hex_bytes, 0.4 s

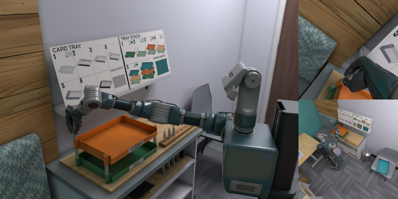R -337 560 1045, -11 99 5, -78 -12 61, 7, tips 15 34 124, 21 54 125, 3 57 124, -13 50 122, -27 52 110. Base. Camera 1566, 0 36 93, 100 0 0

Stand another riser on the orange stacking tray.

8007F683C800800800FFF800800800800800800800800800800800800800800800800800800
